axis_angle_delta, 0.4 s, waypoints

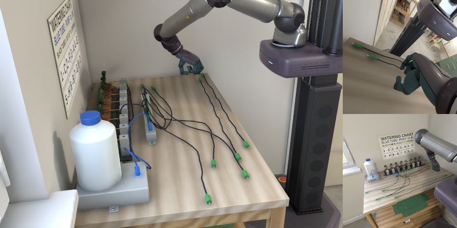R 429 -142 931, -2 -10 -99, -98 21 -1, 11, tips 17 28 106, 17 65 107, 7 43 74, -10 40 66, -21 39 60. Base. Camera 682 1354 1493, -9 -89 -44, -99 13 -5

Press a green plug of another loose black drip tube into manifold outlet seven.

position: -4.8 -8.5 -3.6; rotation: -0.82 0.12 0.56 19.9; gripper: 1.2; thumb: 0.0 0.0 0.0; index: 0.0 0.0 0.0; middle: 0.0 0.0 -0.1; ring: 0.0 0.0 0.0; little: 0.0 0.0 0.0
base: 0.0 0.0 0.0
